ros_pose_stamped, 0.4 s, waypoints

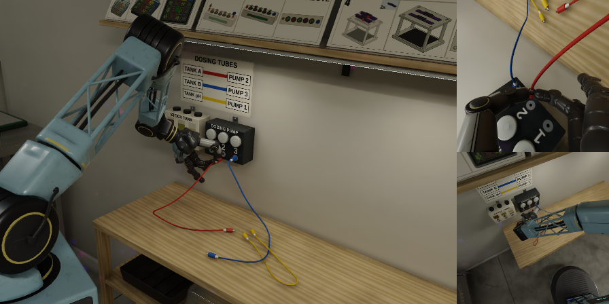R 798 390 1045, 75 -37 -55, -21 66 -72, 7, tips 0 -18 159, 30 94 176, 0 12 161, -30 94 177. Base. Camera -17 -726 1632, 57 73 -37, 80 -60 5
pose: {position: {x: 0.7982, y: 0.3902, z: 1.0449}, orientation: {x: -0.255, y: 0.844, z: -0.322, w: 0.346}}
gripper: {position: 0.0066}
thumb: {thumb_x: 0.0000, thumb_y: -0.0178, thumb_z: 0.1587}
index: {index_x: 0.0303, index_y: 0.0940, index_z: 0.1761}
middle: {middle_x: 0.0000, middle_y: 0.0121, middle_z: 0.1611}
ring: {ring_x: -0.0303, ring_y: 0.0945, ring_z: 0.1768}
base: {forward: 0.0000, left: 0.0000, turn_left: 0.000}

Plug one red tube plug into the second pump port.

pose: {position: {x: 0.8115, y: 0.4056, z: 1.0552}, orientation: {x: -0.255, y: 0.846, z: -0.319, w: 0.343}}
gripper: {position: 0.0000}
thumb: {thumb_x: 0.0000, thumb_y: -0.0098, thumb_z: 0.1538}
index: {index_x: 0.0303, index_y: 0.0944, index_z: 0.1759}
middle: {middle_x: 0.0000, middle_y: 0.0000, middle_z: 0.1540}
ring: {ring_x: -0.0303, ring_y: 0.0944, ring_z: 0.1769}
base: {forward: 0.0001, left: 0.0000, turn_left: 0.000}
